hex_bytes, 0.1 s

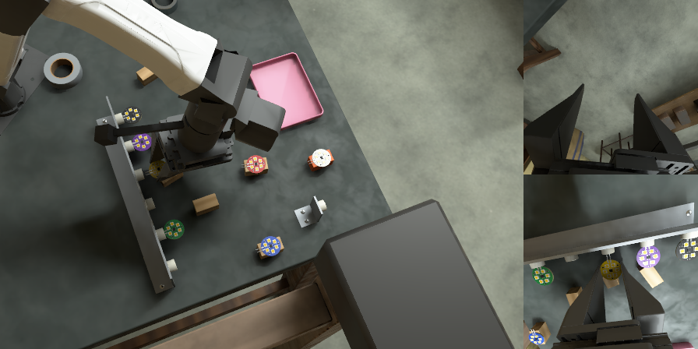R -103 882 336, -25 97 -8, -37 -2 93, 29. L 215 803 827, -5 100 1, 41 1 91, 75. Camera 1717, 6 94 35, 100 -6 0

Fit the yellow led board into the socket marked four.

80B8097FA7F780D7FCC0C800800800800800800000
